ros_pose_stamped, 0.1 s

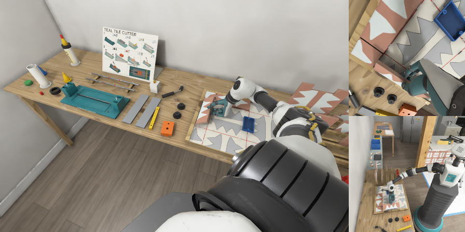R 377 -586 59, 74 45 -51, -44 -25 -86, 5, tips 15 36 124, 23 56 125, 6 56 125, -10 43 56, -22 42 51. Base. Head -40 50. Camera 50 -57 706, 49 -41 -77, -64 -77 0
pose: {position: {x: 0.3772, y: -0.5858, z: 0.0592}, orientation: {x: -0.754, y: 0.430, z: -0.241, w: 0.435}}
gripper: {position: 0.0051}
thumb: {thumb_x: 0.0152, thumb_y: 0.0360, thumb_z: 0.1237}
index: {index_x: 0.0233, index_y: 0.0562, index_z: 0.1251}
middle: {middle_x: 0.0056, middle_y: 0.0560, middle_z: 0.1247}
ring: {ring_x: -0.0105, ring_y: 0.0432, ring_z: 0.0562}
little: {little_x: -0.0220, little_y: 0.0416, little_z: 0.0508}
base: {forward: 0.0000, left: 0.0000, turn_left: 0.000}
head: {pan: -0.698, tilt: 0.871}

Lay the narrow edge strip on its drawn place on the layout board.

pose: {position: {x: 0.3818, y: -0.5857, z: 0.0493}, orientation: {x: -0.749, y: 0.437, z: -0.245, w: 0.433}}
gripper: {position: 0.0000}
thumb: {thumb_x: 0.0172, thumb_y: 0.0526, thumb_z: 0.1173}
index: {index_x: 0.0215, index_y: 0.0472, index_z: 0.1223}
middle: {middle_x: 0.0053, middle_y: 0.0490, middle_z: 0.1211}
ring: {ring_x: -0.0107, ring_y: 0.0434, ring_z: 0.0561}
little: {little_x: -0.0216, little_y: 0.0417, little_z: 0.0508}
base: {forward: 0.0001, left: 0.0000, turn_left: 0.000}
